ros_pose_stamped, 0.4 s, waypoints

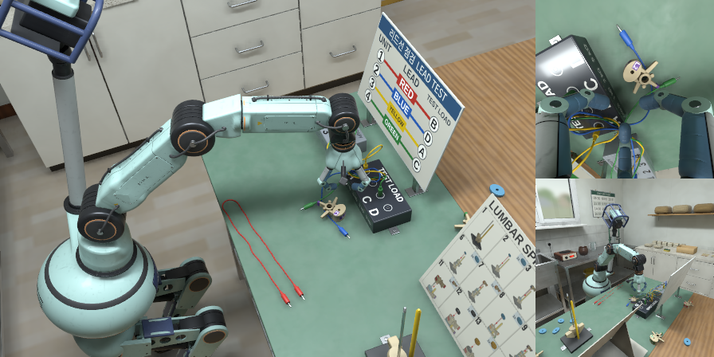R 597 -148 92, 1 1 -100, -59 81 0, 44, tips 0 -31 132, 26 15 133, -26 15 133. Base. Camera 178 -1123 1322, 15 65 -74, 94 -32 -10
pose: {position: {x: 0.5973, y: -0.1477, z: 0.0925}, orientation: {x: -0.310, y: 0.951, z: 0.002, w: 0.007}}
gripper: {position: 0.0445}
thumb: {thumb_x: 0.0000, thumb_y: -0.0308, thumb_z: 0.1325}
index: {index_x: 0.0257, index_y: 0.0150, index_z: 0.1327}
middle: {middle_x: -0.0260, middle_y: 0.0153, middle_z: 0.1328}
base: {forward: 0.0000, left: 0.0000, turn_left: 0.000}

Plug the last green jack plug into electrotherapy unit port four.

pose: {position: {x: 0.5677, y: -0.1690, z: 0.0637}, orientation: {x: -0.303, y: 0.953, z: 0.001, w: -0.006}}
gripper: {position: 0.0446}
thumb: {thumb_x: 0.0000, thumb_y: -0.0306, thumb_z: 0.1328}
index: {index_x: 0.0260, index_y: 0.0153, index_z: 0.1328}
middle: {middle_x: -0.0260, middle_y: 0.0155, middle_z: 0.1332}
